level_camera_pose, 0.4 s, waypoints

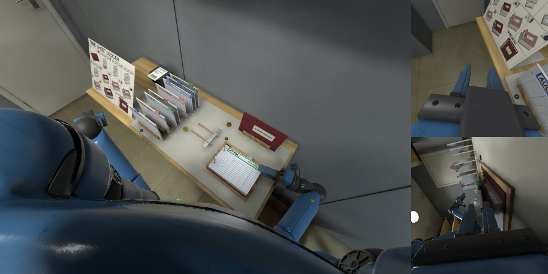R 251 679 228, -87 11 48, 9 99 -7, 17. L -484 538 411, -51 58 64, 85 21 48, 36. Base. Head 17 60. Camera 742, 0 86 50, 100 0 0
R563670307413511548509599493017 L379634353449558564585521548036 B500500500 E500500

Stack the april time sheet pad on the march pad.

R566669304415511552508599493017
